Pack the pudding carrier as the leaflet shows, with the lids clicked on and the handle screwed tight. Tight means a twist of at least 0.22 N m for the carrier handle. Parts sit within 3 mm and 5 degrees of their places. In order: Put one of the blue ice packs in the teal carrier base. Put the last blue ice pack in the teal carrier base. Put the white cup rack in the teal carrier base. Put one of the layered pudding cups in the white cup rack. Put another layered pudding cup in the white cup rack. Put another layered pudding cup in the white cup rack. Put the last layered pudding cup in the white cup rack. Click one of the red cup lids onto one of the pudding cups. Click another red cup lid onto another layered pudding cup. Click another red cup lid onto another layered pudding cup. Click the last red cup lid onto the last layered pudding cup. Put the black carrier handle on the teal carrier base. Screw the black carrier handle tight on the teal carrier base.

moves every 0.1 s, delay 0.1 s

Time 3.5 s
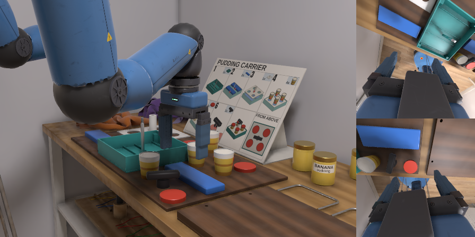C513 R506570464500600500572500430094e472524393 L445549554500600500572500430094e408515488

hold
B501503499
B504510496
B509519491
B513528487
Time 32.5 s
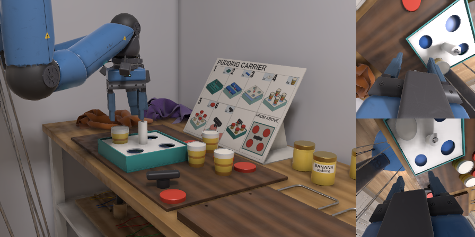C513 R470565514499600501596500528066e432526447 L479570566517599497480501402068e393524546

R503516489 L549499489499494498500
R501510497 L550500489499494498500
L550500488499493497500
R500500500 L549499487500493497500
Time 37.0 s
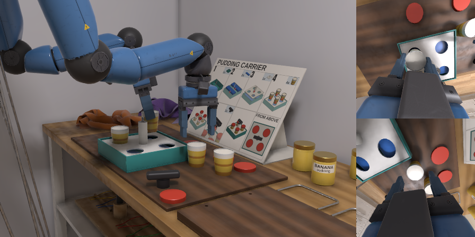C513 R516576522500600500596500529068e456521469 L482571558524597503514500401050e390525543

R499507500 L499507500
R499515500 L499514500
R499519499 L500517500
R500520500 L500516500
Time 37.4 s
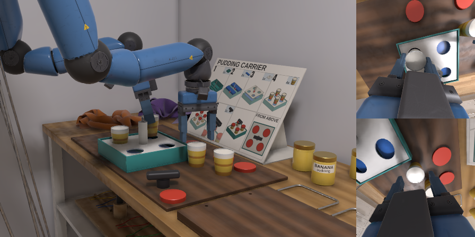C513 R516581522500600500596500529068e456521469 L482576558524597503514500401050e389525543

R500515500 L500512500
R500507500500500500479 L500508500501500500515
R500503500 L500504499
R500501500
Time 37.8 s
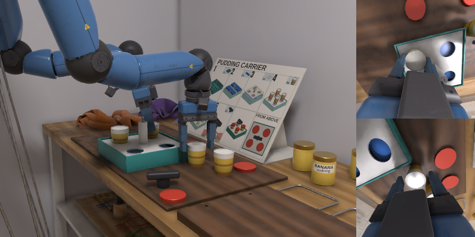C513 R516586522500600500596500529061e456521469 L482581558524597504514500401050e389525543

hold
R500500500
hold
R500500500500500500495
hold
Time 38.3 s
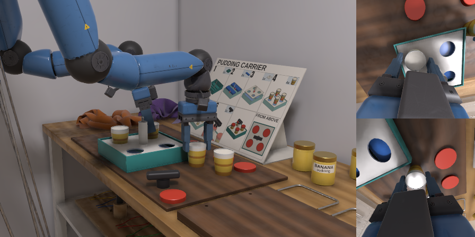C513 R516586522500600500596500529051e456521469 L482581557524597504514500401065e389525543

hold
R500487500 L498488502
R498474501 L494477506
R491467506 L484475515
R481466512 L476479523
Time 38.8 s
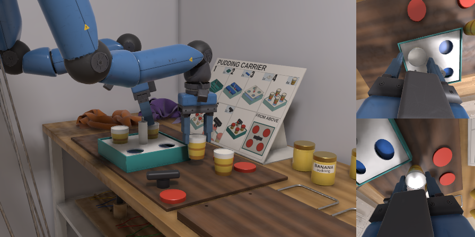C513 R514577523500600500596500528051e455521469 L479573561524597504514500401065e386526543

R470475520 L477487522
R463488526 L483495516
R466497524 L491499508
R474500518 L498500503500499500500
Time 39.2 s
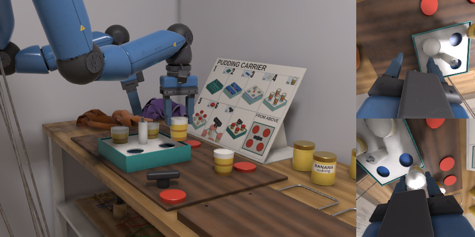C513 R500570533501600500596499529051e450522471 L471569568524597504514500401065e382526543

R484502511 L501500500
R492503506
R497502502
hold
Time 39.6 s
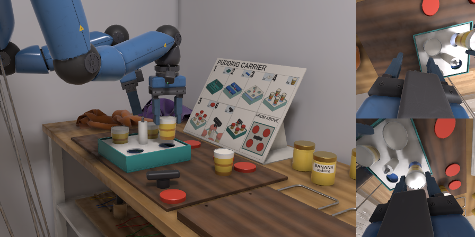C513 R495571536500600500596500528051e449522472 L471570568524597504515500401065e382526543

hold
hold
hold
R500507500
R499514500
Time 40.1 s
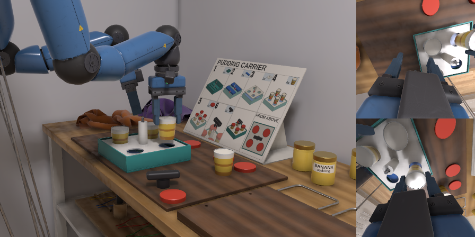C513 R495572536500600500596500529051e449522472 L471570568524597504515500401065e382526543

R499516500
R500515500
R500512499
R500509499500500500515
